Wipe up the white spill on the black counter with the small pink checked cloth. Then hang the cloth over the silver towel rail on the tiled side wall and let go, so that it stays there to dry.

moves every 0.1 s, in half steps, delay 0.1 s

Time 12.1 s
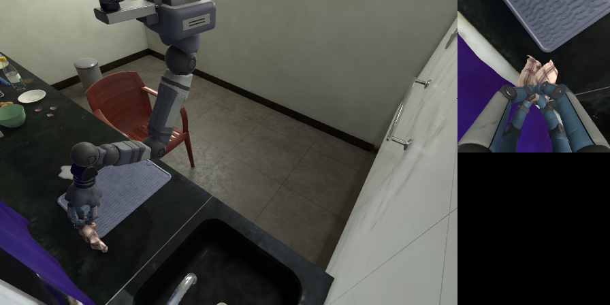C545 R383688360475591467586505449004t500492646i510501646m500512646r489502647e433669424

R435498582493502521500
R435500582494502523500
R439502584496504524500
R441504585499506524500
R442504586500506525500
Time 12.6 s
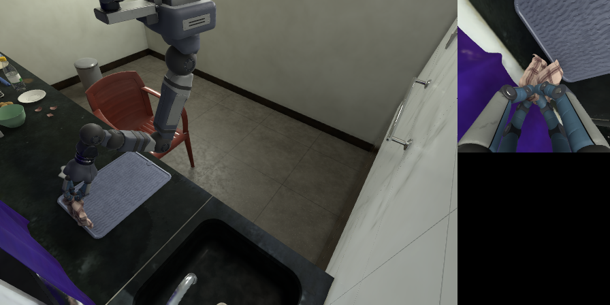C545 R366688383456582464582520446004t500492646i510501646m500512646r489502647e436675439

R444504588501508524500
R448504589503510520500
R449504591503512517500
R451504592504512516500
R454506595507512516500
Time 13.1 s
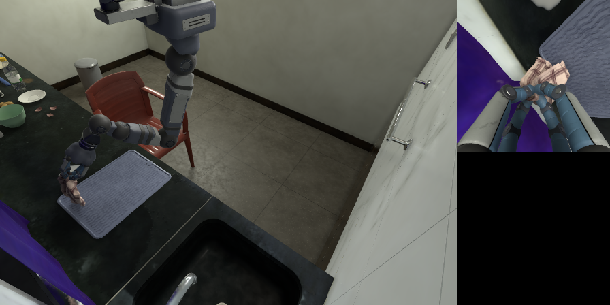C545 R351689407439574471572535440004t500492646i510501646m500512646r489502647e441678449

R455506596507514516500
R456506598507514516500
R456506598509514514500i462499467
R458506596509512514500t500524483i467499475m500468476r536498472
R461504591510512513500t500519488i475499483m500475484r529498481
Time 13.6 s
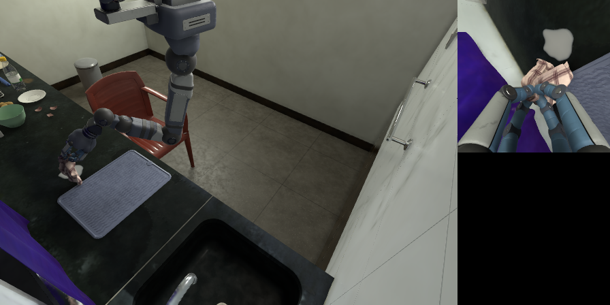C545 R339690432427566484558549435004t500492646i510501646m500512646r489502647e443679455

R469504574509510511500t500518489i476499484m500476485r528498482
R477502551506508508500t500519488i474499483m500475484r529498481
R489502528t500518489i476499484m500476485r528498482
R496500510501502501500t500515491i480499488m500481489r523498486
hold
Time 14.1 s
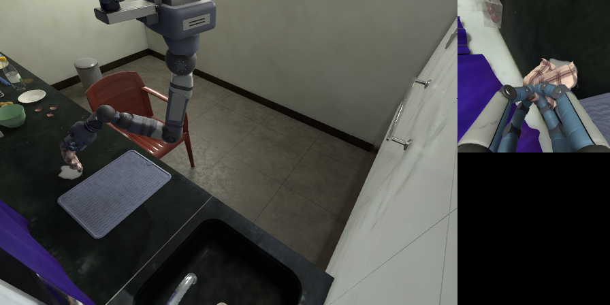C545 R334691444422562491552555434005t500492647i511501646m500512646r489502647e443679457

hold
hold
hold
hold
hold
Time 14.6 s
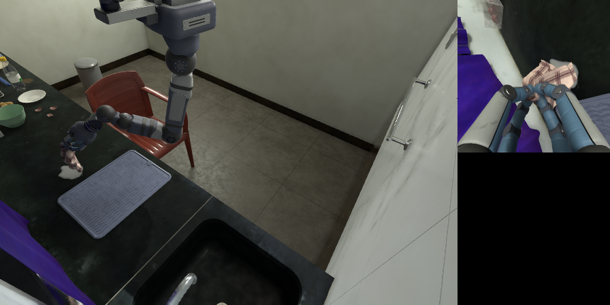C545 R334691444422562491551555434005t500492647i511501646m500512646r489502647e443679457

R489522494
R479548490500498500500
R473562487
R470566487500498500500t500518489i476499484m500477485r528498482
R469566486500498500500t500521486i472499480m500473481r531498478
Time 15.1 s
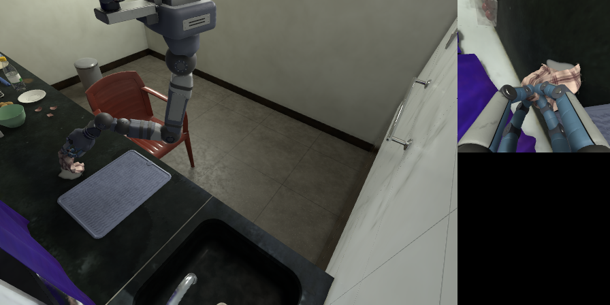C545 R328703442422562490552555435005t500492647i511501646m500512646r489502647e441679456

R470564485500496500500t500523484i469499476m500469478r535498474
R472562486t500526481i466499472m500466474r538498470
R472558486t500528479i463499469m500463470r541498466
R473552487500498500500t500529478i462499467m500462469r542498464
R475546489
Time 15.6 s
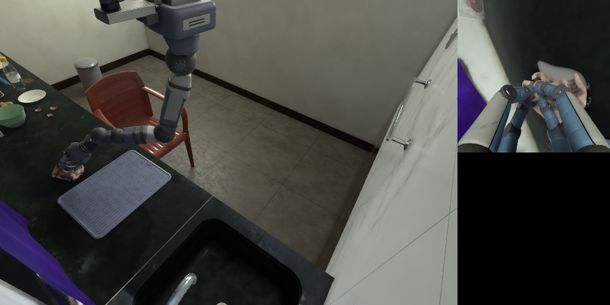C545 R320719438423562488554555436004t500492646i510501646m500512646r489502647e435677455

R476538490
R479530490500498500500
R486516494t500527480i464499471m500464472r540498468
Rt500523484i469499477m500470478r534498474
Rt500526481i466499473m500467474r538498470
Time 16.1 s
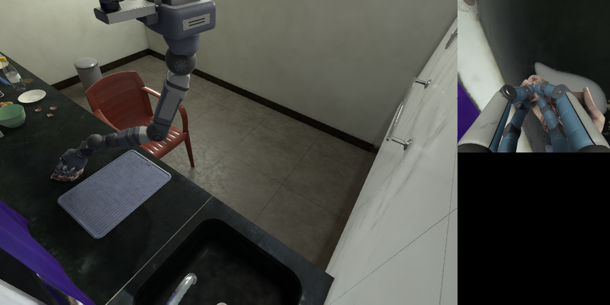C545 R315725436423562487555555437004t500492647i510501646m500512646r489502647e429675454

Rt500528479i463499469m500464471r541498466
Rt500529478i462499467m500462469r542498464
hold
R503510503
R503510520501504501500
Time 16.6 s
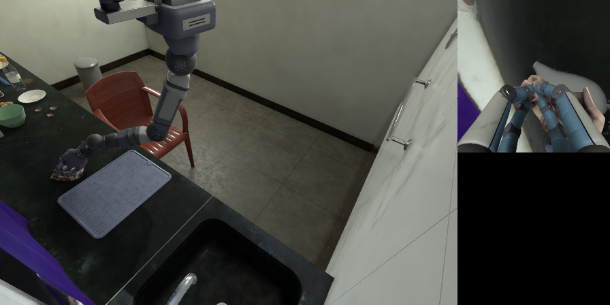C545 R315725436423562487555555437003t500492646i510501646m500512646r489502647e429675454

R503510540501508501500
R506510551501510499500
R514510554501510499500
R526510548501510499500
R537510540501508499500
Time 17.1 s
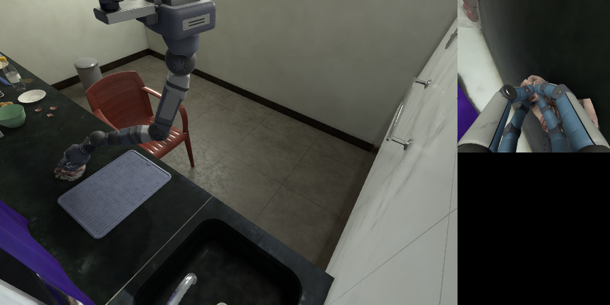C545 R317725447422562493549555432004t500492646i510501646m500512646r489502647e432676456

R547510530
R554510520501502499500
R554510506
R554510491501498499500
R549510479501494499500
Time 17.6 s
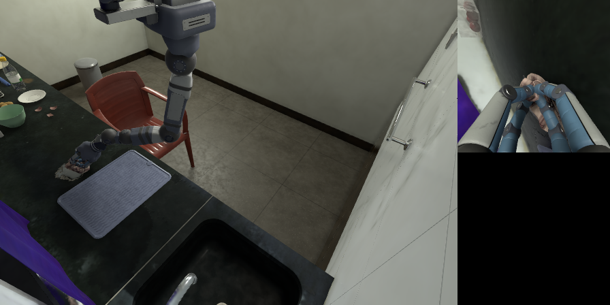C545 R328725450421561495548555432003t500492646i510501646m500512646r489502647e444680458

R544510467501492499500
R531508457501490499500
R520508452500488497500
R506508449500488497500
R494508452501490499500
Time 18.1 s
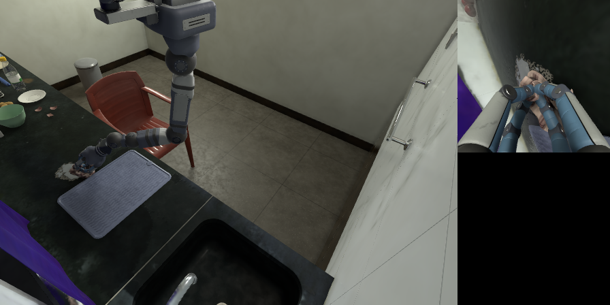C545 R333725440422562488554555436003t500492647i510501646m500511646r489502647e448680457

R482508456501492499500
R472508463501494499500
R462508473
R456508485
R453508496
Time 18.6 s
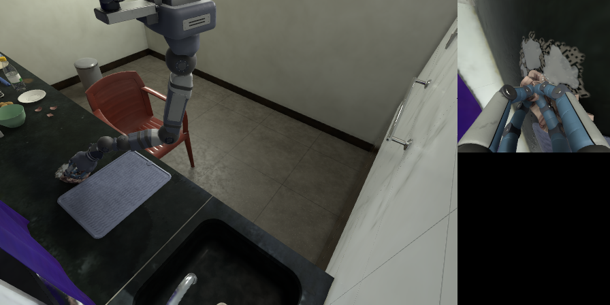C545 R325725431423562485557555439003t500492646i510501646m500511646r489502647e438678454

R455508509500502500500
R460508523500506500500
R466508534501508499500
R475508542501510499500
R483508548501510499500
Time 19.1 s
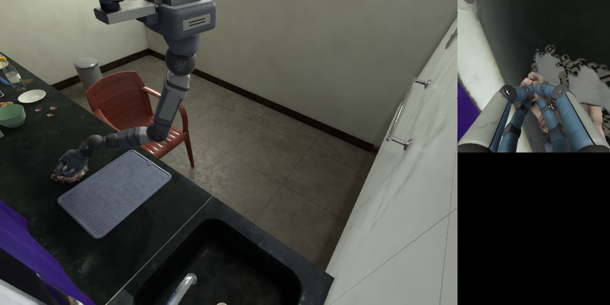C545 R314725437423562488554555436003t500492646i510501646m500512646r489502647e428675454

R497510551501510499500
R510510552503510500500
R524508549503510500500
R534508545501508499500
R541510535501506499500
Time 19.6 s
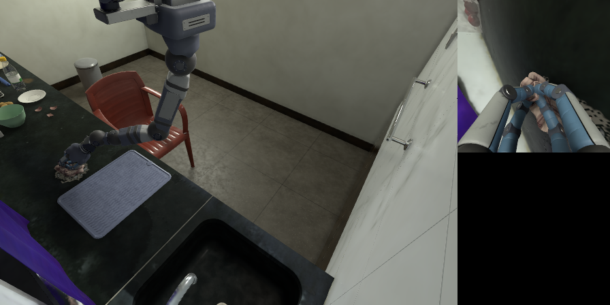C545 R316725449422562495548555432004t500492646i510501646m500512646r489502647e432676457

R548510525
R555508513
R557508503
R554508489500498497500
R548508477499494499500
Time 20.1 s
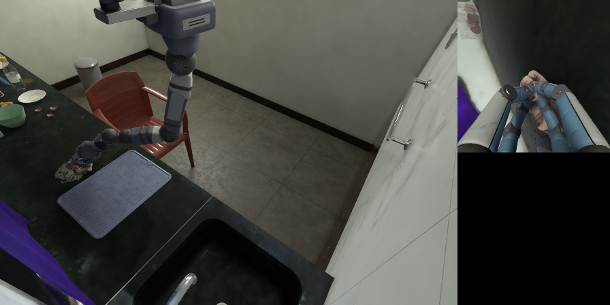C545 R328725451422562496547555432003t500492646i510501646m500512646r489502647e444680458

R541508467500492500500
R532508459501490499500
R520508452500488497500
R510508450500488497500
R496508451501490499500
